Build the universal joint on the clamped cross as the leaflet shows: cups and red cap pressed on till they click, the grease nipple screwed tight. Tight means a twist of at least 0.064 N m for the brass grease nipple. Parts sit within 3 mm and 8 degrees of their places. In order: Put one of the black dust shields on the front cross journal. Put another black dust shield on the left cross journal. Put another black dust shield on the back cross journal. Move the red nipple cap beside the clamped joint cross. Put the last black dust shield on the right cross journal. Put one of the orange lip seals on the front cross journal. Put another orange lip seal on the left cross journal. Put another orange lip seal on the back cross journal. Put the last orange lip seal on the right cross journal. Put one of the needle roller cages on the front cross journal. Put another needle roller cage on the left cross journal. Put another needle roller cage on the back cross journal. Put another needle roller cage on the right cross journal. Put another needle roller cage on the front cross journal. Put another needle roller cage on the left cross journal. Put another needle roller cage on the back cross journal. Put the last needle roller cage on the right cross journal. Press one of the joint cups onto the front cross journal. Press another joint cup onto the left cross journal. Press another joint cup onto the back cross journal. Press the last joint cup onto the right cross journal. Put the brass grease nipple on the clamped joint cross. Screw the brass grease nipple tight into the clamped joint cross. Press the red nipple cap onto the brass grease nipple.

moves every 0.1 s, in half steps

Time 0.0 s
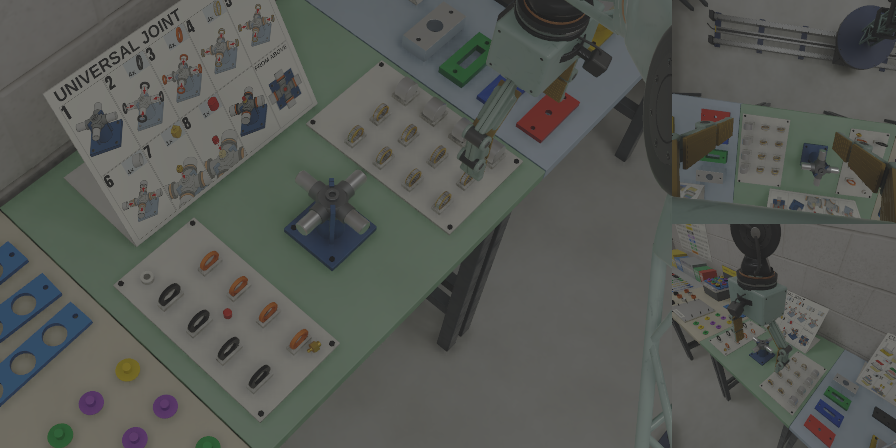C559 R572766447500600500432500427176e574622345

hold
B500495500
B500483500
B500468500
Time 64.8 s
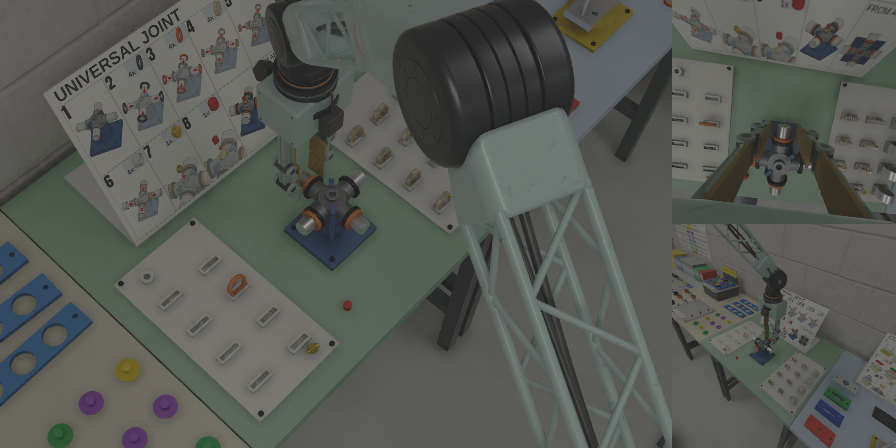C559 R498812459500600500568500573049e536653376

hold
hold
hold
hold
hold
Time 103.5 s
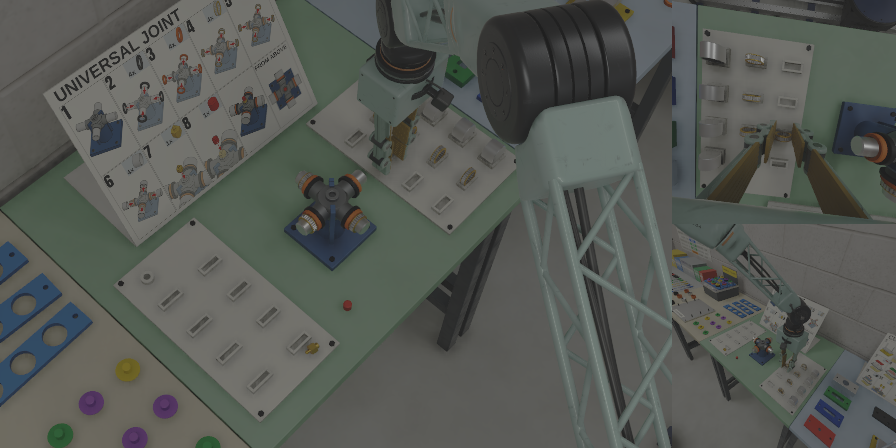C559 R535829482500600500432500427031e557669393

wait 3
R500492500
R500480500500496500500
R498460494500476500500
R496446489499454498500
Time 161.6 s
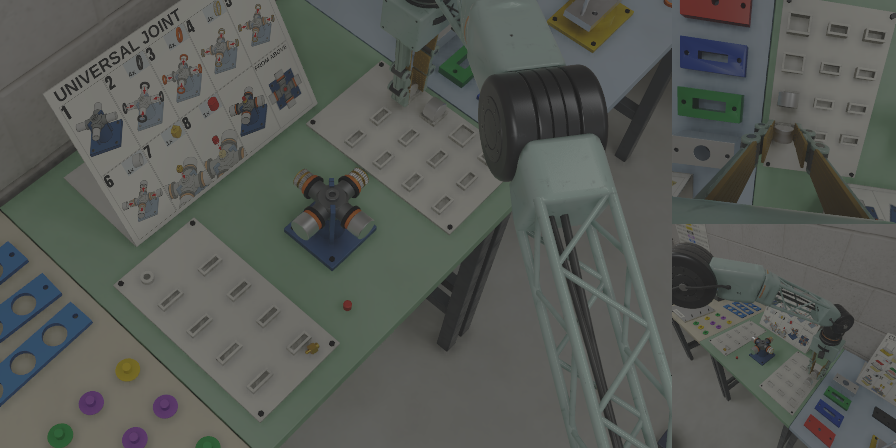C559 R545829519500600500432500426037e564709408

hold
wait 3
R500492500
R497482499500504500500
R488468495500524500500
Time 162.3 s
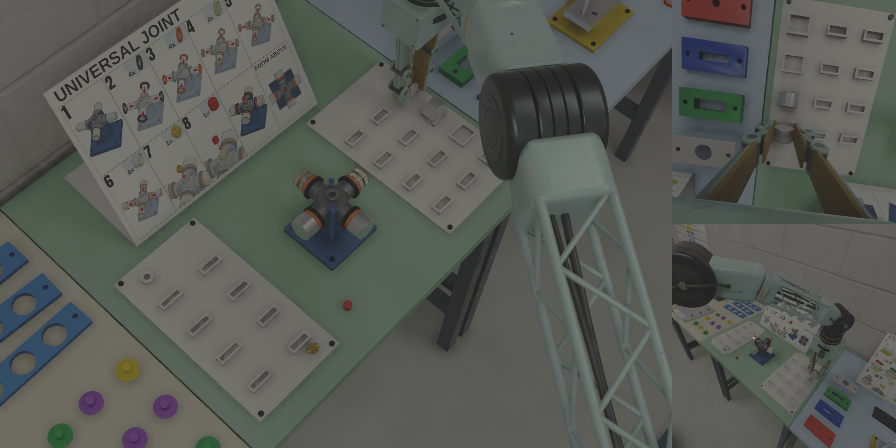C559 R545827519500600500431500427036e564708408

R476460489500546500500
R460460479499562498500
R449466470499570498500
R441478464498574501500
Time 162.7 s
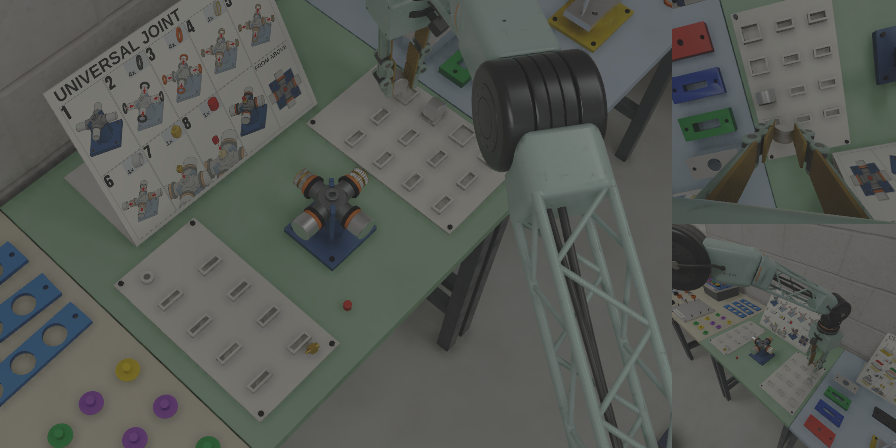C559 R537820515500600501408500461036e560698404

R439480460498576501500
R439484460498576501500
R441486458498576501500
R443488457498576501500
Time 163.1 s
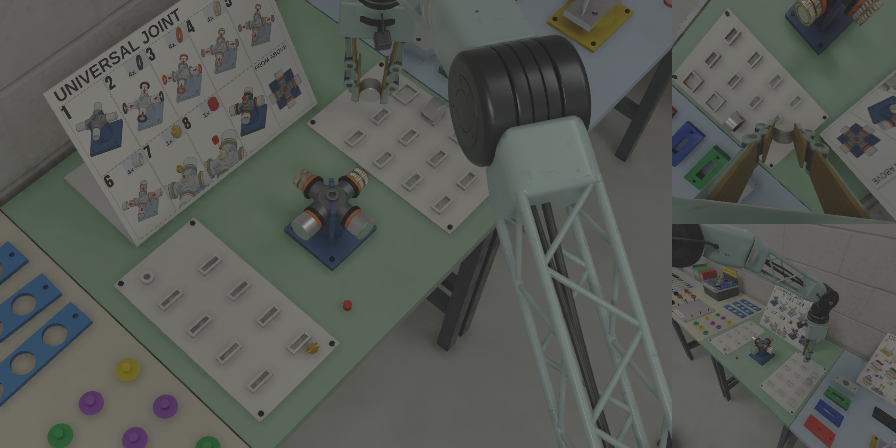C559 R526817508500600501400500509036e552689400

R443488453499574503500
R443490451498574501500
R444490448498576501500
R445492450498576501500
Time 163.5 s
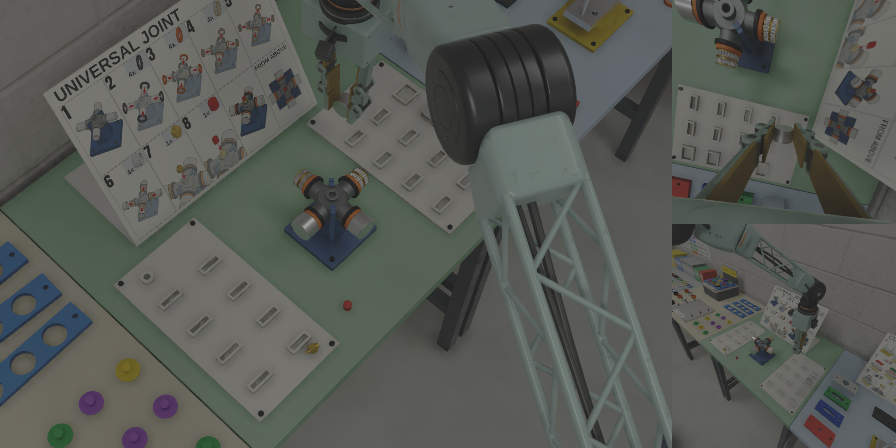C559 R513815497500600501424500565036e545679394

R450494448498576501500
R452494446499574503500
R454494445499574503500
R456494445498574501500
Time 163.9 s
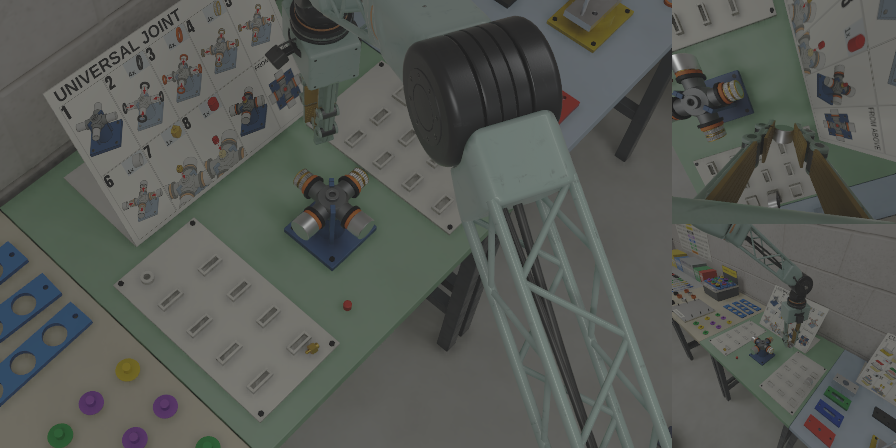C559 R503814486500600502470499595036e539671388

R456496445496576501500
R461496443496576501500
R463494442498578501500
R470494444498576501500
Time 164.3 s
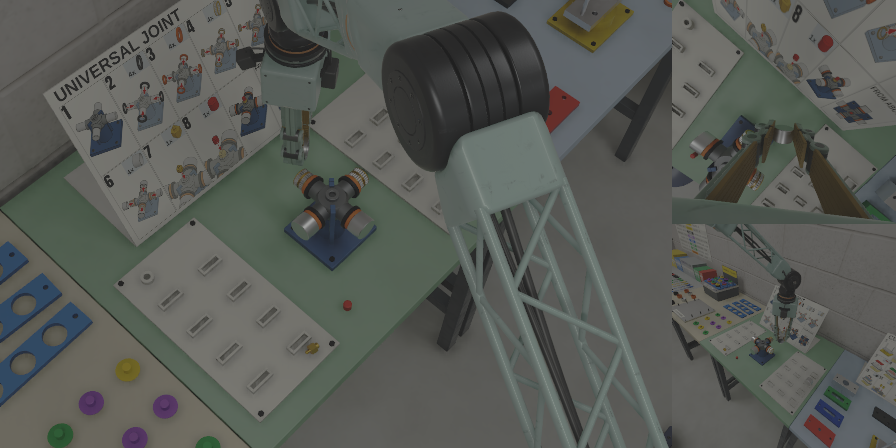C559 R494813474500600501525499597036e534664382

R478498448498574501500
R491498463498560501500
R502498479498544501500
R505498490496526501500
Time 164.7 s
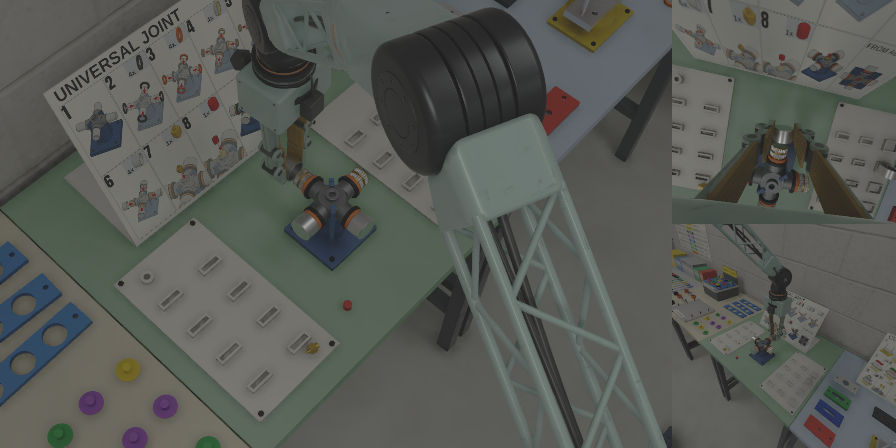C559 R491813466500600502562499578036e532659378

hold
R500500500
hold
hold
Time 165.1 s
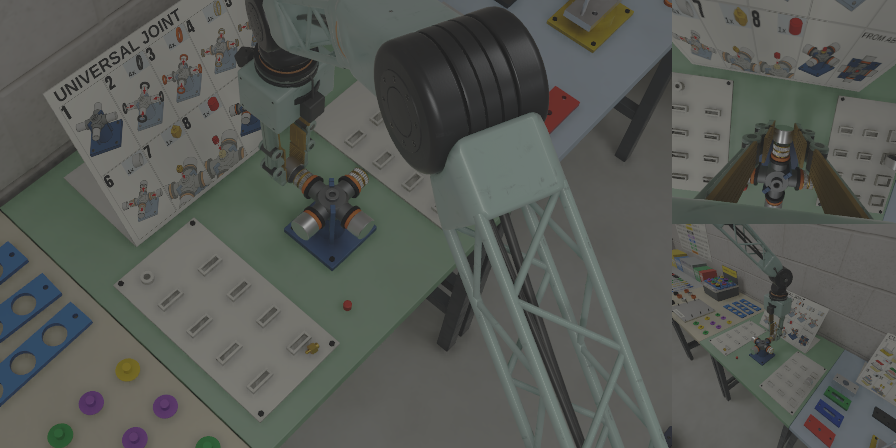C559 R492812465500600500568500573036e532659378

R501500497
R505500494
R508500491
R512498490
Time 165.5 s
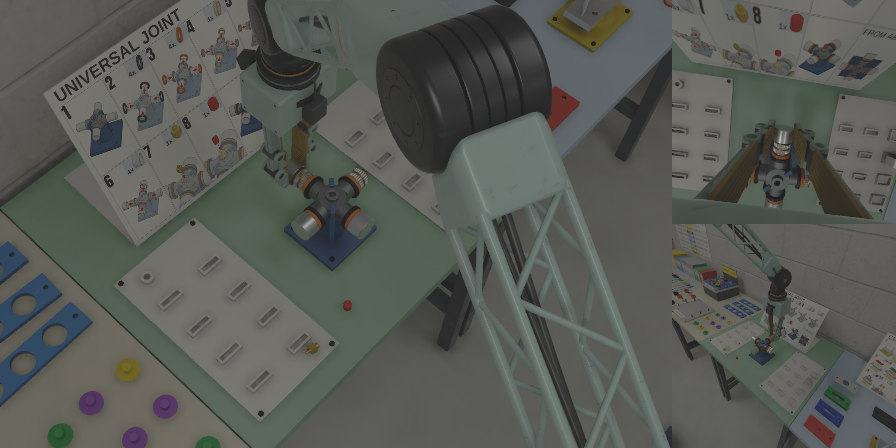C559 R493813464500600500568500573036e533658378

R513500488
R515500487
R516500485
R516500485
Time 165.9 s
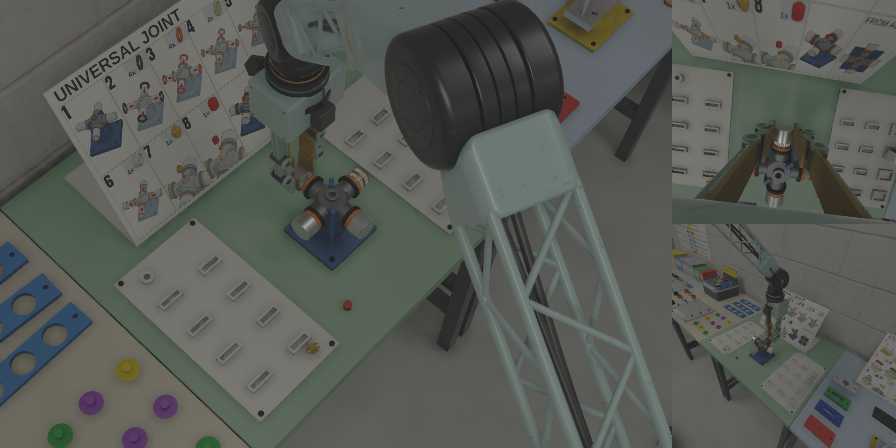C559 R496812461500600500568500573036e534655377

R513500488
R506500494
hold
hold
hold
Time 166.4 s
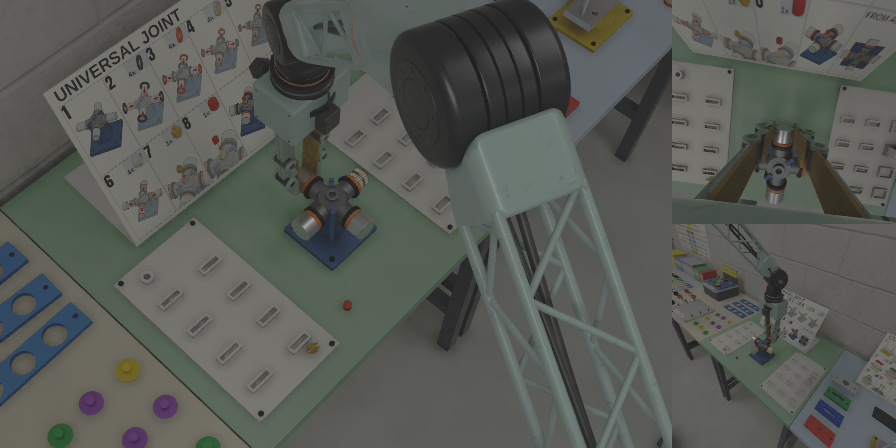C559 R497812460499600501568500573036e535654376

R501502497
R500502500
R498502501
R496502501
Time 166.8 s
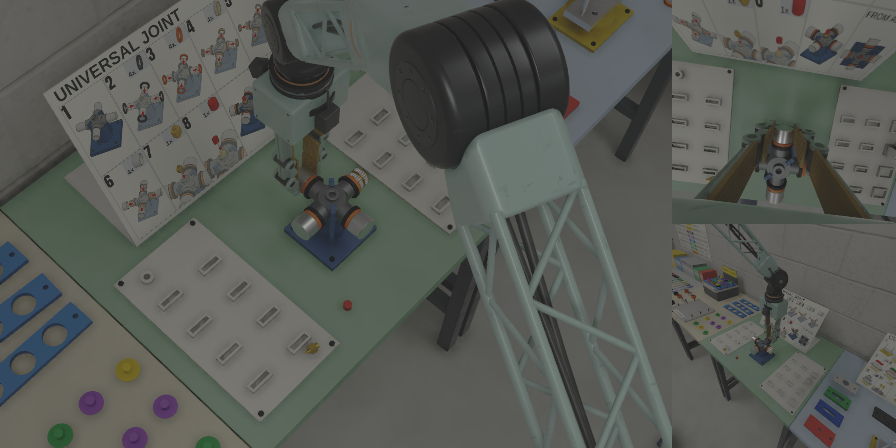C559 R497812460500600500568500573036e535654376

hold
hold
R498502501500500500515
R500502500500500500513
hold
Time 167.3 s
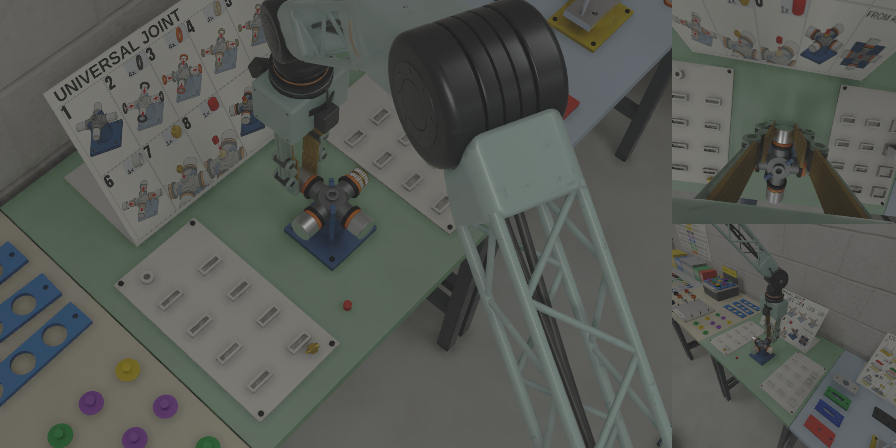C559 R497812460500600500568500573037e535654376

hold
hold
hold
hold
R503478501500492500500
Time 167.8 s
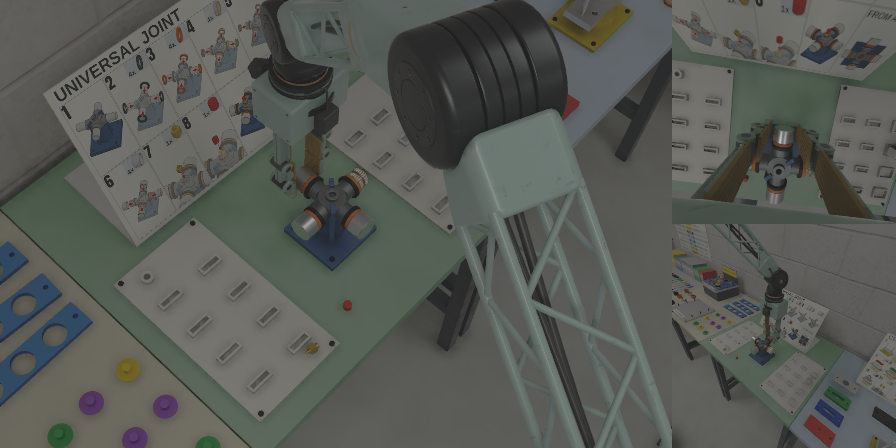C559 R497813460500600500568500573050e535654376

R506456505500482500500
R517436514500462500500
R531438524500442500500
R544452533500430500500
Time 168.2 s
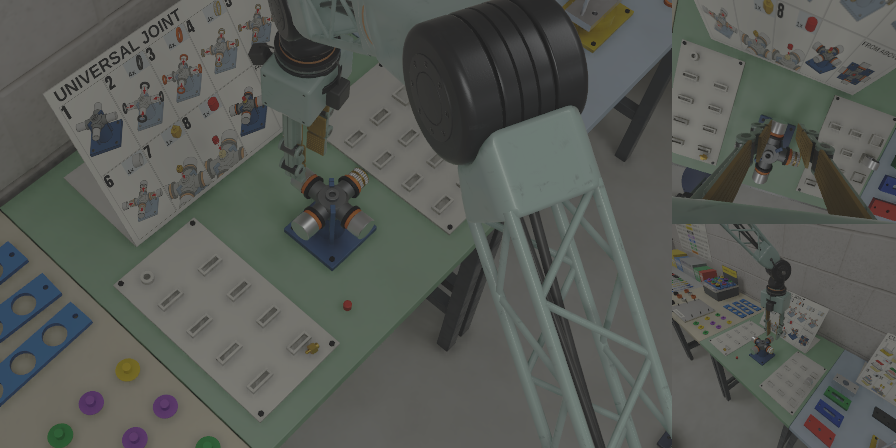C559 R499803462500600501552499585050e538649374

R549466537500424500500
R553486542499422498500
R555498544499422498500
R556506545499424498500
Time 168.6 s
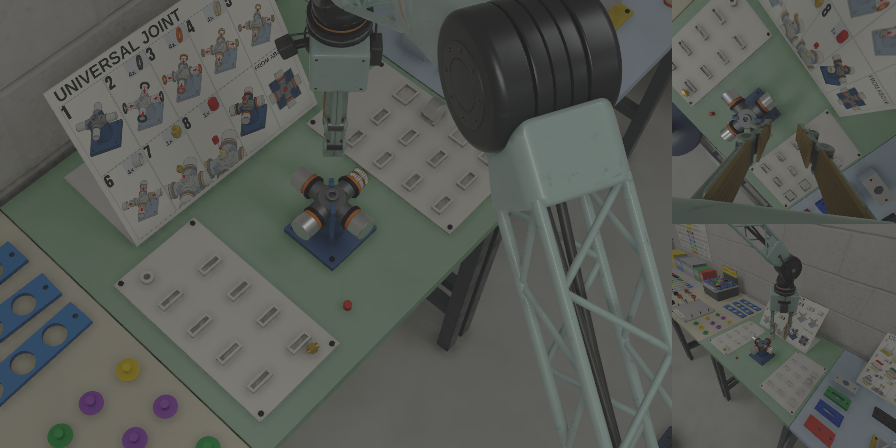C559 R510797470500600500499500600050e545649377

R556510545500424500500
R557514547502424499500
R558518545502424499500
R558522545502422499500
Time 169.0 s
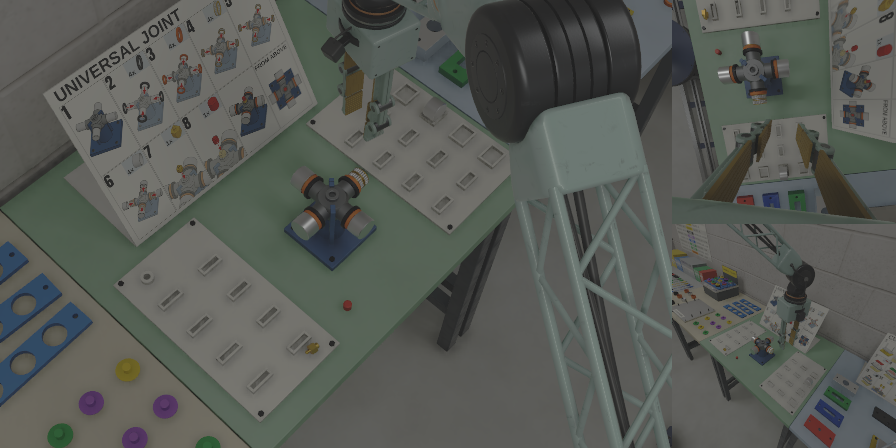C559 R523800481500600499440500580050e552655384

R558524547502422499500
R558526547502424499500
R557528547502424499500
R558530545504424499500
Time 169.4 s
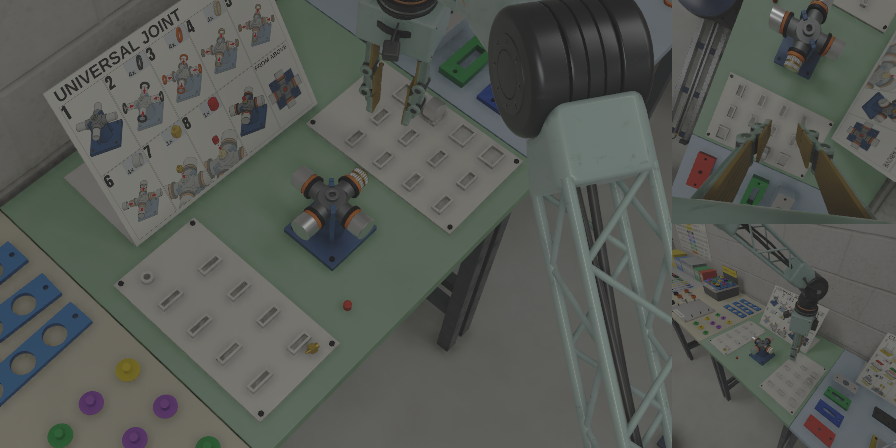C559 R535805490499600499406500535050e559664390

R558532545504422499500
R555532544502422499500
R553532544502424499500
R553536542502424499500
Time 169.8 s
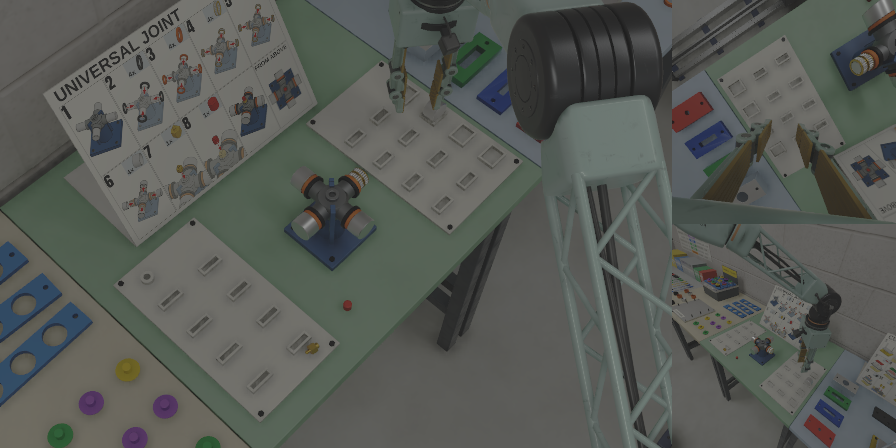C559 R547811500500600499402499479050e566674397

R550534539504426499500
R542534535504432499500
R531530526504442499500
R520524517504458499500
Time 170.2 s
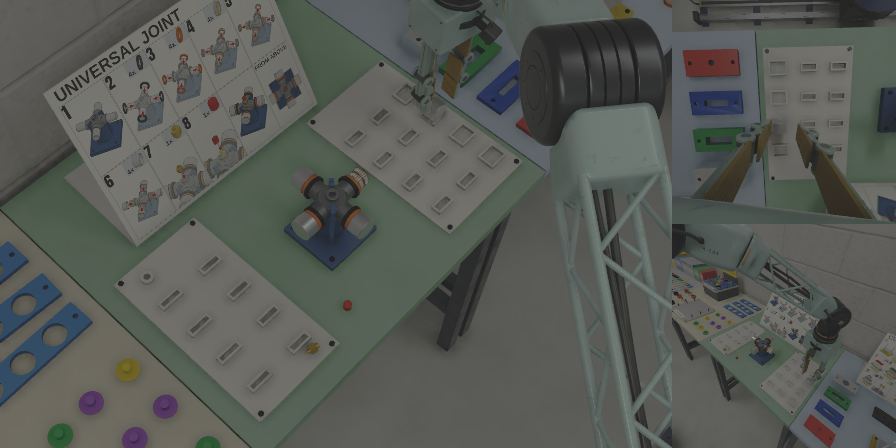C559 R556818507500600499424499435050e571684402

R509516508502474499500
R503506501502488499500
R500502500
hold
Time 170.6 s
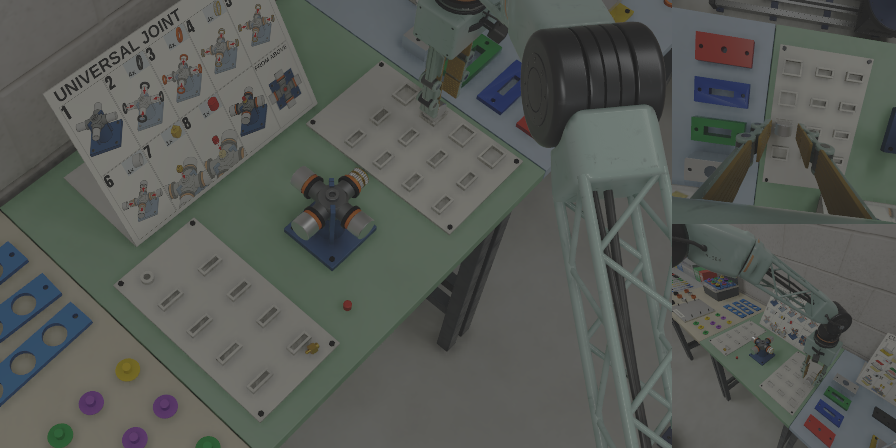C559 R557820508500600500433500426050e571685402

hold
R500516500
R500532500
R500542500
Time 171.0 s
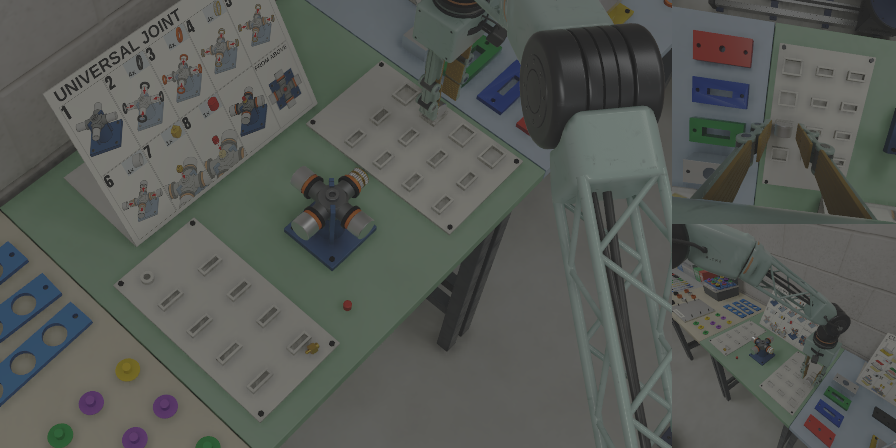C559 R557823508500600500432500426050e571687403

R500534500
R501520502
R500514500
hold
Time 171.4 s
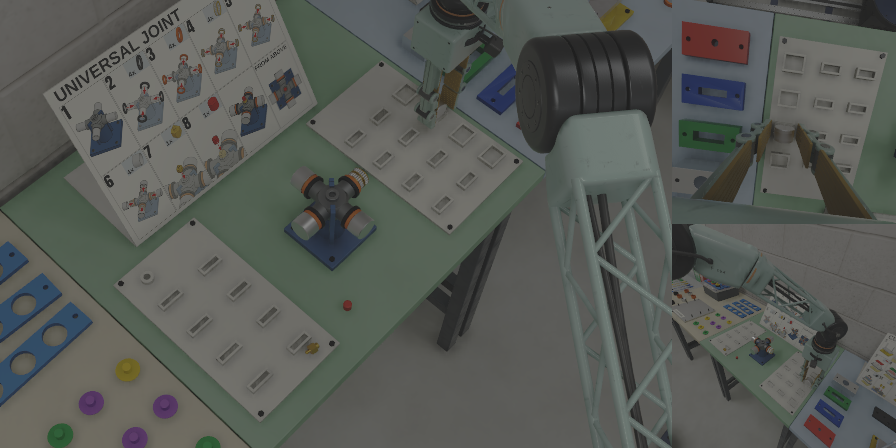C559 R557828508500600500432500426050e571690404

hold
hold
R500500500500500500477
hold
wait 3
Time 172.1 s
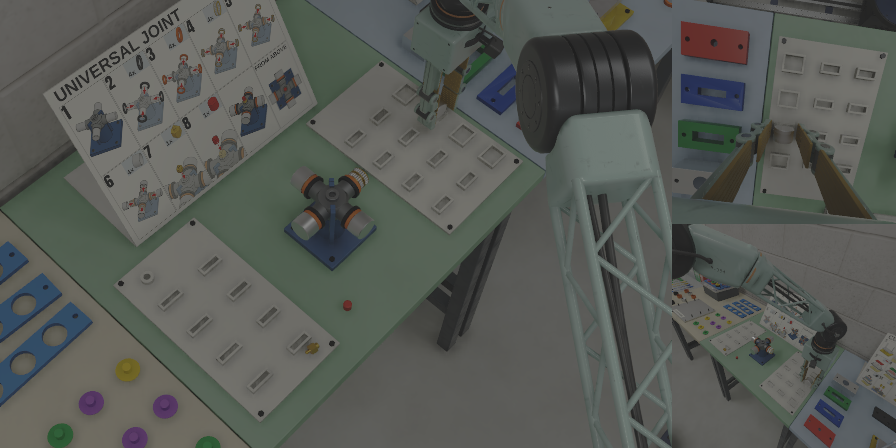C559 R557829508500600500432500426050e571690404

hold
hold
hold
hold
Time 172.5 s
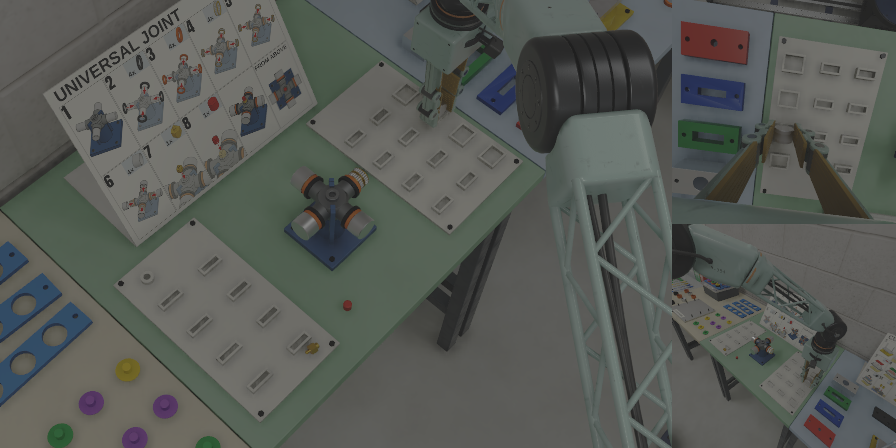C559 R557829508500600500432500426036e571690404

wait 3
R500492500
R497480499500498500500
R493462490500484500500
R483450478500466500500
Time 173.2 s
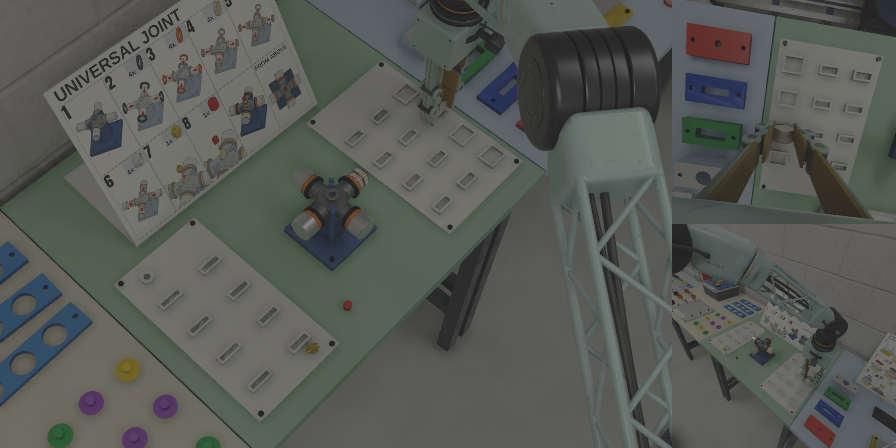C559 R557826508500600500434500425036e571686403

R467444456500444500500
R453448437500430500500
R443460424497422499500
R439468418495420497500
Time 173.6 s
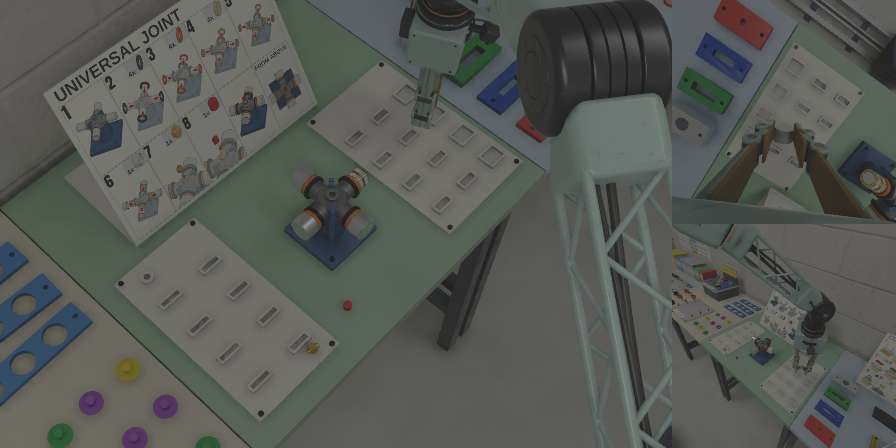C559 R549816497500600502471502404036e566669394

R439478418495418497500
R439480418496418499500
R440486422496422499500
R443492425496426499500
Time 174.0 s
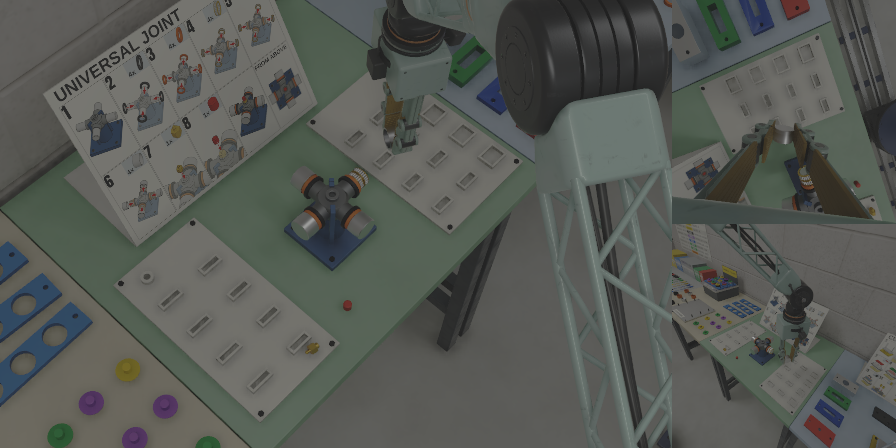C559 R535811479500600502536502407036e558656385

R453498437496436499500
R464504451496446501500
R475510468496462501500
R484512482496474501500
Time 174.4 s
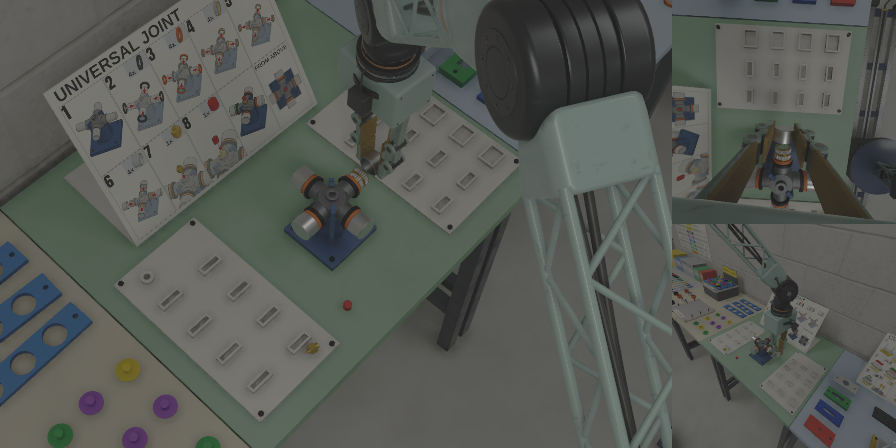C559 R527811468500600501570501428036e552650380

R493508492
R499504498498496501500
R500500500
hold
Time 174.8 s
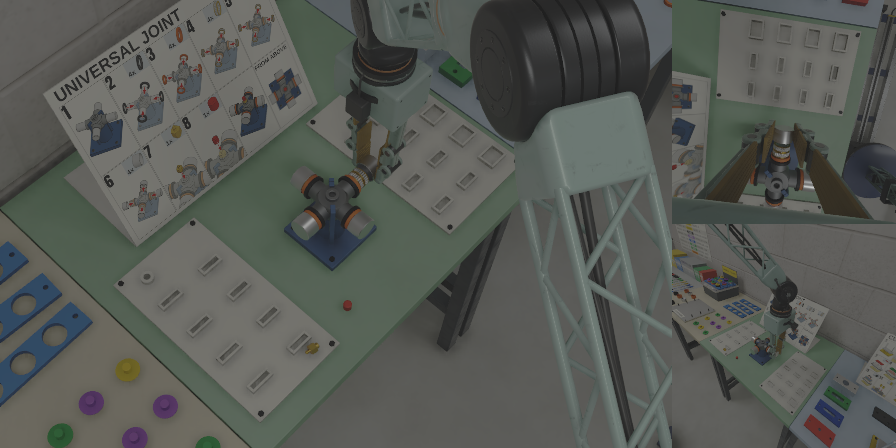C559 R526813467500600500574500432036e552651381

hold
R497500497
R494500494
R493498490
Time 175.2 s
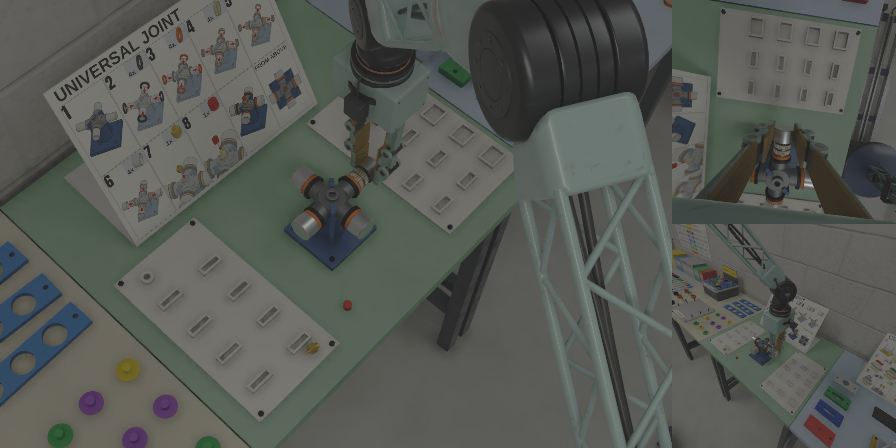C559 R525813466500600500574500432036e551651380

R490498488
R488498487
R487500485
R486500483
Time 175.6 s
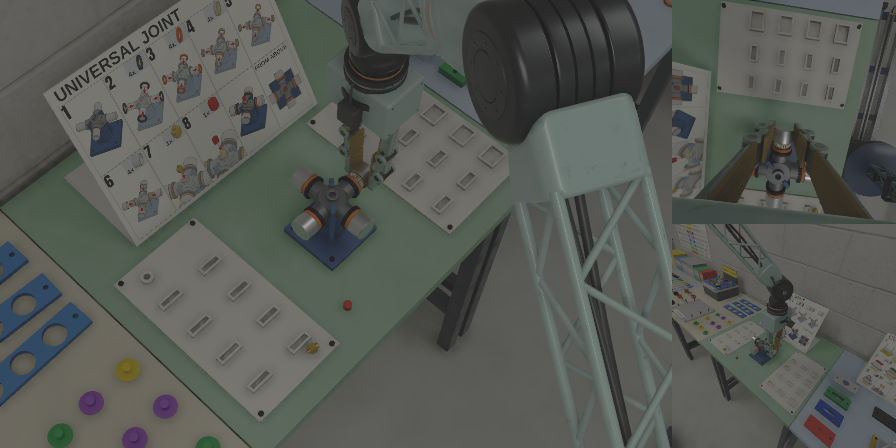C559 R523812463500600500573500432036e550650379

R487500485
R488498489
hold
R497500497
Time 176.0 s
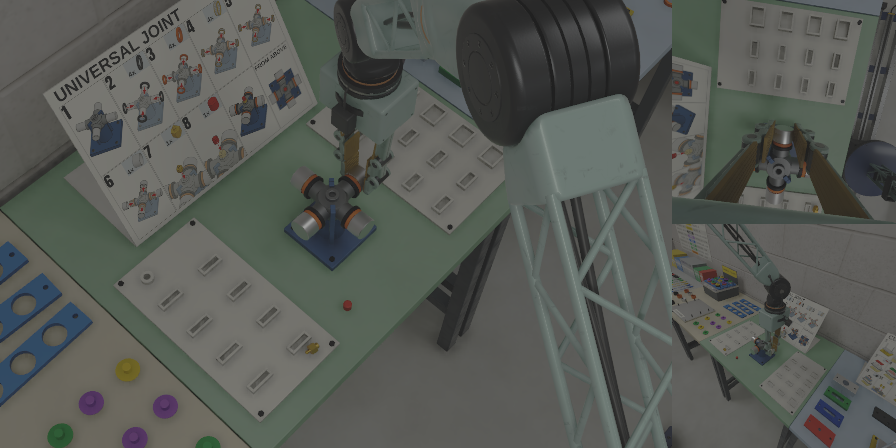C559 R521812461501600501573500432036e548649378

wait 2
R499500498
R500500500
R501500502
R503500503
hold
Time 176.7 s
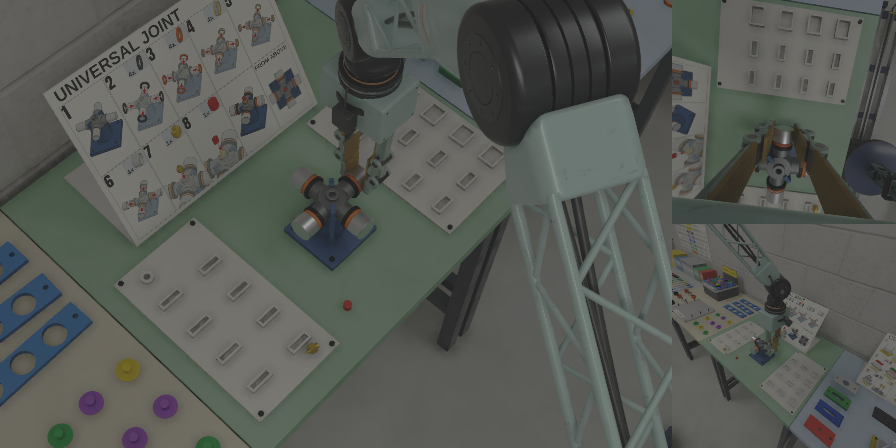C559 R521812461500600500574500432036e549649378

hold
R500500500500500500515
R498500501500500500513
hold
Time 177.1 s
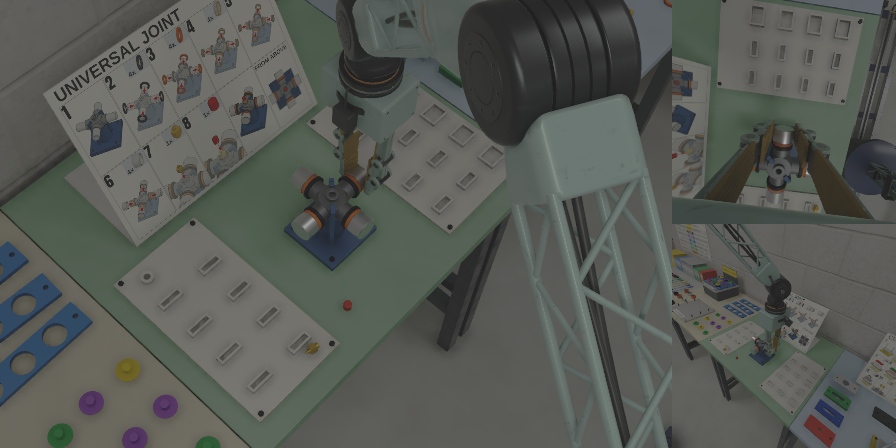C559 R521812462500600500573500432047e549649378

hold
R499500498
hold
hold
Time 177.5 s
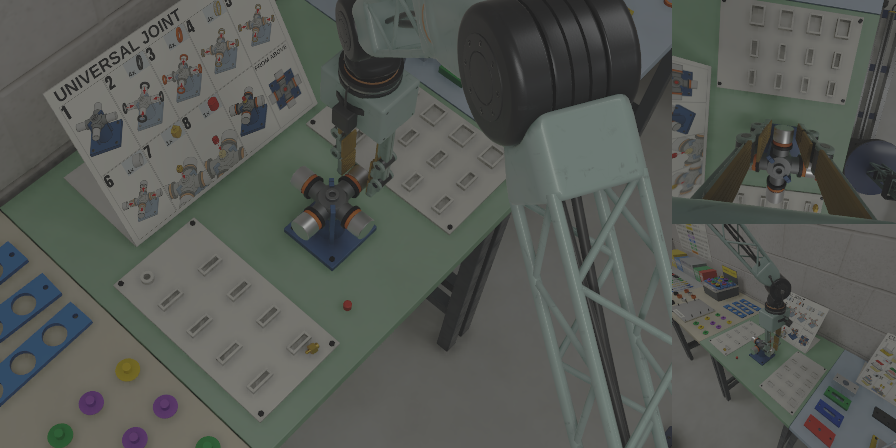C559 R521812461500600500573500432050e549649378

hold
R499478496500504500500
R498456486500512500500
R491440459500526500500
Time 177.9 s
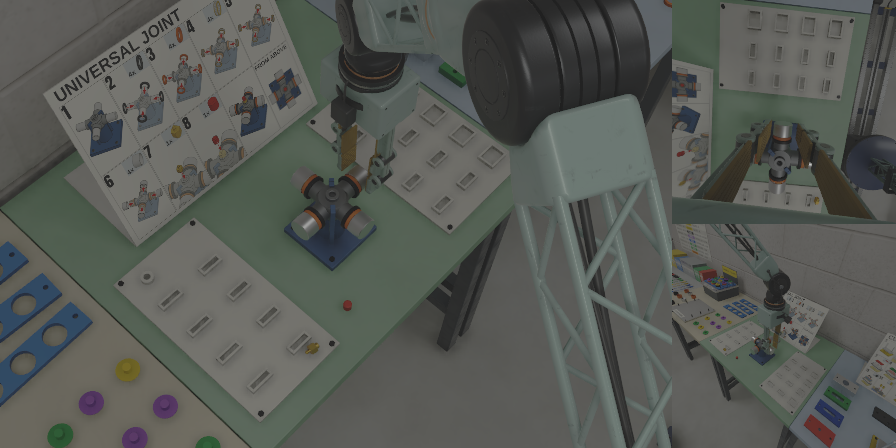C559 R521806459500600500569500428050e549646376

R482444430500540500500
R475460399500552500500
R471478379498558501479
R468504370496560499500
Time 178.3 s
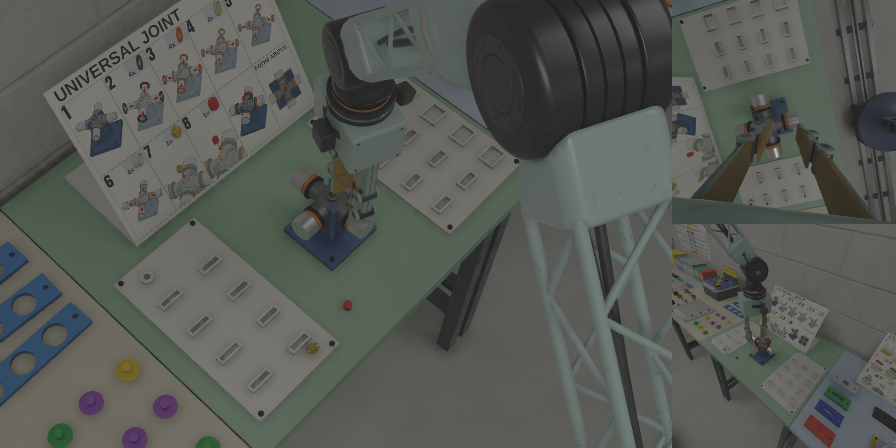C559 R516800441499600502542502409050e547631362

R467520368496560499500
R468536370496558499500
R472546375496556499500
R473556385496554501500
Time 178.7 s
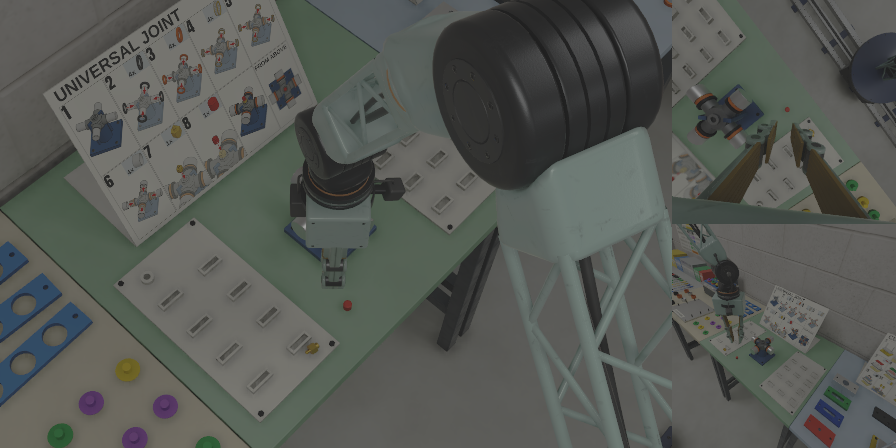C559 R509807411500600502496503400029e540624352

R476564394494550502500
R480564416494542502500
R485562440496534501500
R491550465496524501500
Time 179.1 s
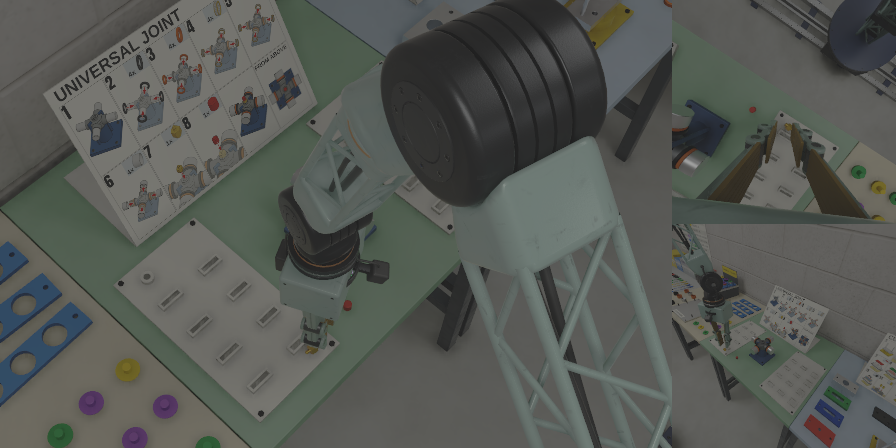C559 R505820395500600502467502406029e531628351

R497538482496514501500
R498520494
hold
hold
